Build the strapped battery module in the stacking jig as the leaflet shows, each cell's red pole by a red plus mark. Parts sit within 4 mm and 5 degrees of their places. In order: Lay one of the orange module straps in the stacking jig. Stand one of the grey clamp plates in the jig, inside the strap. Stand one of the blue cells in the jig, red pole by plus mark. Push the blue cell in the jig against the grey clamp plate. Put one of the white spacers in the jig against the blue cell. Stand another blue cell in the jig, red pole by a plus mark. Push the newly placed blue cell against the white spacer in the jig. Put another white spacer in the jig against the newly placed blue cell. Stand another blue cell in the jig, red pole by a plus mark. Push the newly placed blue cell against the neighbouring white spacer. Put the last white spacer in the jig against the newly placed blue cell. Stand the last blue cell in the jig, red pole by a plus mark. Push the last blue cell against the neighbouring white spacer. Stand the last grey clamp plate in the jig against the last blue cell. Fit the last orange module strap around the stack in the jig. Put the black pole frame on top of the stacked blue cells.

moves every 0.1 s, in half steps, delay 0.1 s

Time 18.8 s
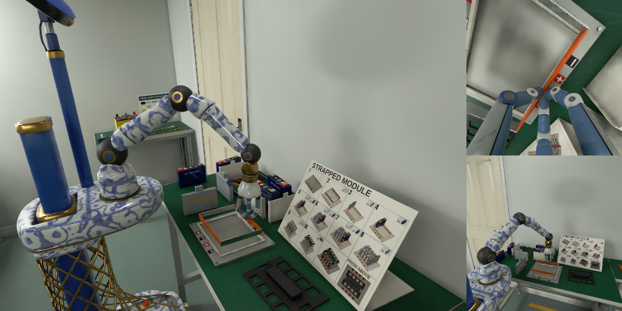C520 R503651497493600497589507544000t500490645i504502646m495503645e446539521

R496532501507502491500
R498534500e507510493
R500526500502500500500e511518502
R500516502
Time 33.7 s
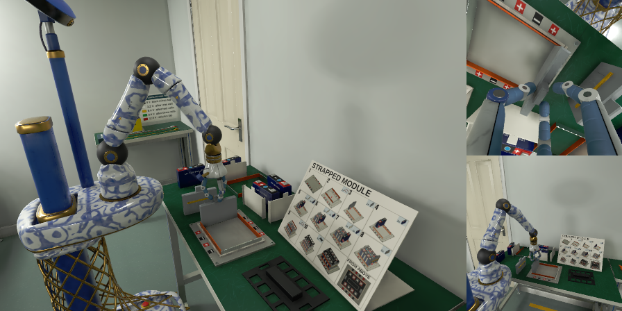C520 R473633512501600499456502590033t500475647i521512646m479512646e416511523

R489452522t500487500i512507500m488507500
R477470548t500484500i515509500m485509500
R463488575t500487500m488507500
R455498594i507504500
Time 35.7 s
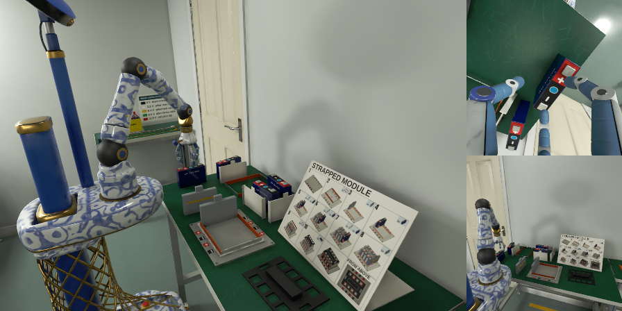C520 R433629604500600499456501590074t500455647i539522647m461522647e397513554

R494526525
R499518506
hold
hold
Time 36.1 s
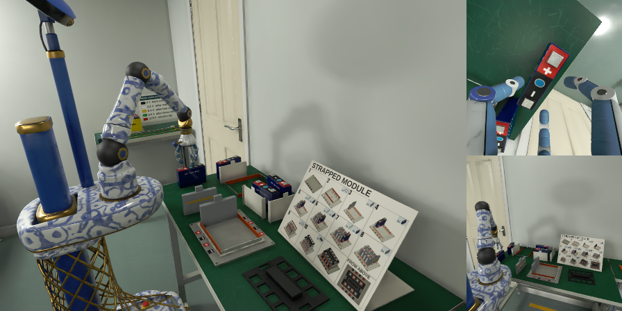C520 R431633612500600499456501590074t500455647i539522647m461522647e398517560

hold
R500518498
R498538498502498502500e505514519
R500548498e508518523
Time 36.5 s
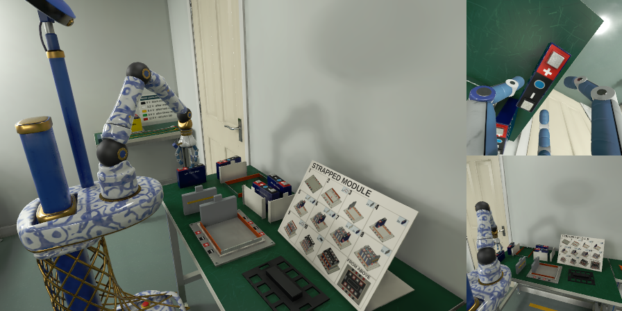C520 R431636611500600500455500590074t500455647i539522647m461522647e398518561

R500542498e509518521
R500526500e508512511
hold
hold
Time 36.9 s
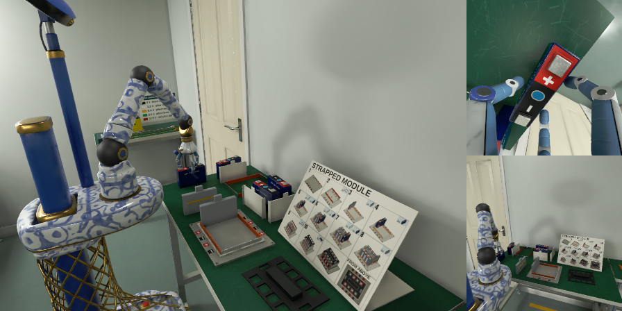C520 R431643611499600501455499589074t500455647i539522647m461522647e400521565

Rt500503500i498499500m503499500
Rt500509500i493496500m507496500
Rt500512500i490494500m510494500
Rt500513500i490494500m511494500
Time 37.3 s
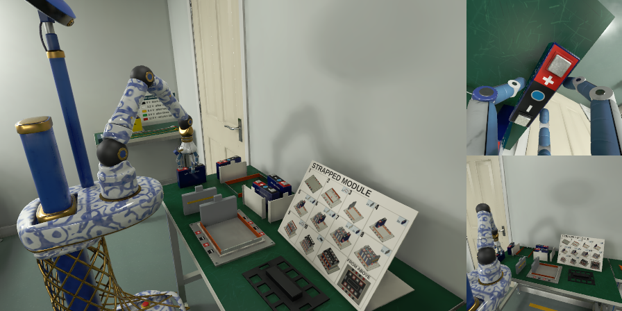C520 R431643611500600501455499589061t500462647i533519647m467519647e400521565

Rt500500499i489494500m511494500
Rt500498499i490494500m510494500
Rt500515495i488492495m511492495
Rt500529490i479486487m521486487
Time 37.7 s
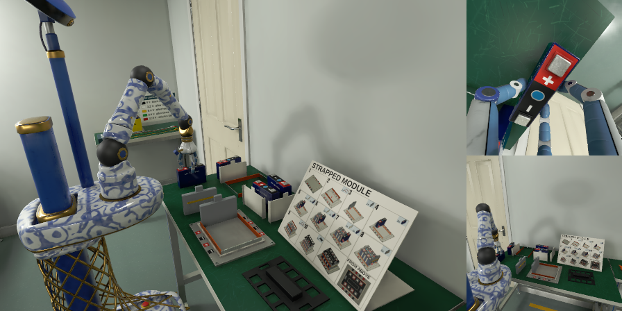C520 R431643612500600501455499589047t500461647i524515647m477514647e400521565

Rt500538484i472481480m528481480
Ri477480483m523480483
Rt500536483i482477486m518477485
Rt500534485i487477488m514477487
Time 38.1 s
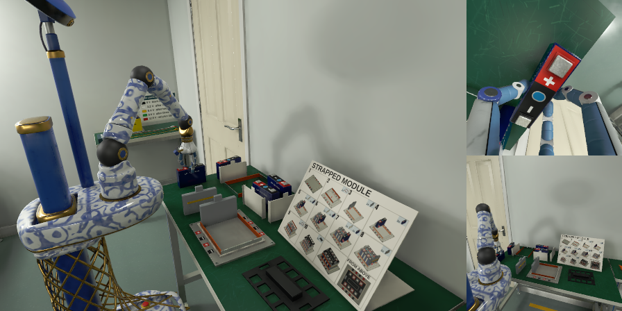C520 R431643612500600500455499589033t500466646i512515642m487515642e400521565

Ri488476488m514476487
R500494498
R499480496i489476489m512476488
R501460494t500535484i490476489m511476488
R509426480
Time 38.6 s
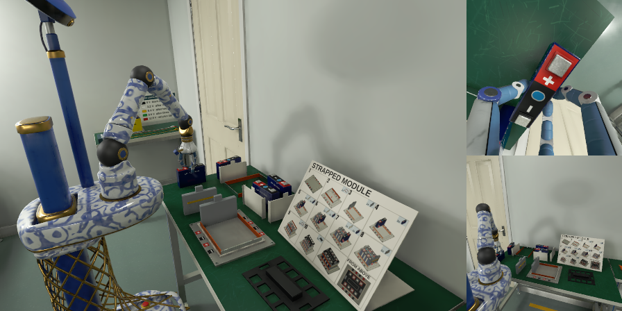C520 R431642611499600501455499589033t500465647i513514643m487514643e399520563

R516396461i491476489m510475488
R526398435i492475489m509475488
R533418416m508475489
R539442403496502501500i493475489m507474489
